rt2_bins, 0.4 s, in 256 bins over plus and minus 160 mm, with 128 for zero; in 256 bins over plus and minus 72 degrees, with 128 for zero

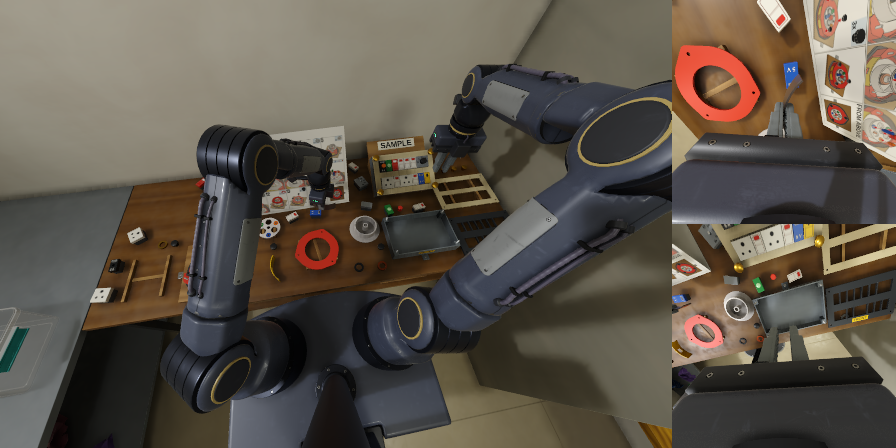R 441 -380 1117, 0 0 -100, -17 -98 0, 16. L 510 -37 908, 0 0 -100, 93 -36 1, 3. Base. Camera 39 -13 1587, 49 -8 -87, -16 -99 0

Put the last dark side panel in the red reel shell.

0 128 128 128 128 128 128 218 114 193 129 129 128 98 254 128 128 128
